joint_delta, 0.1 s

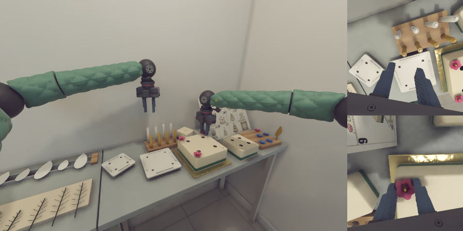R joints 108 33 -106 89 -75 84 -77, 860 -123 100, 0 0 -100, -75 -66 0, 28. L joints 112 40 -94 94 107 -99 54, 804 187 252, 0 0 -100, -1 -100 0, 34. Torso joints 467. Base. Head 4 20. Camera 157 8 466, 93 7 -35, 8 -100 0

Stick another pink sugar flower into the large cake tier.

R499499500499500500500516 B500500500
